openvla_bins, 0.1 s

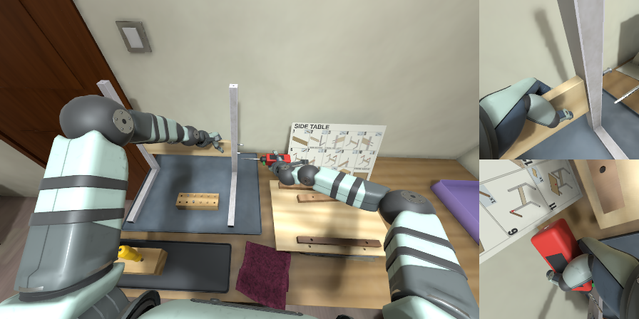R 159 -24 746, -13 -79 60, -2 61 79, 12, tips 12 23 101, 17 50 103, 3 45 102, -10 53 99. L -78 -53 725, 46 60 66, -6 76 -65, 9, tips 12 -22 104, 17 -44 105, 3 -43 105, -11 -44 102. Base. Head 6 48. Camera 698, 1 -65 -76

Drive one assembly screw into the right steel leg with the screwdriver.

129 124 129 128 128 128 0 128 128 128 128 128 128 128 128 128 128 128 128 128 128 128 128 128 128 0 128 128 128 128 128 128 128 128 128 128 128 128 128 128 128 128 128
